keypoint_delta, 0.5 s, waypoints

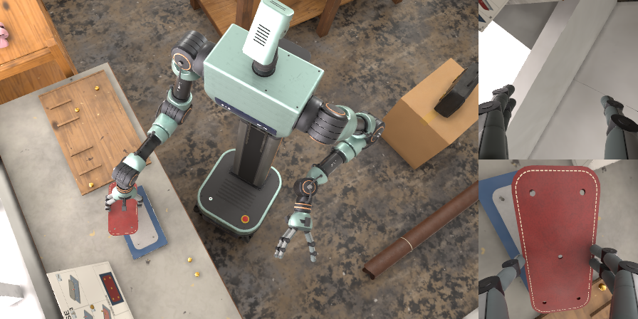R -352 1573 408, -19 96 -22, -97 -22 -12, 98, tips 0 -59 146, 12 56 147, -12 56 147. L 289 1368 192, -14 23 -96, 89 45 -2, 126, tips 0 75 145, 12 -74 147, -12 -74 147. Base. Camera 2539, 6 93 36, 100 -7 0

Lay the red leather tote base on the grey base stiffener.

R547528418501496568543524509t500519501i500485501m500485501 L500500499500500501500501501 B500500500
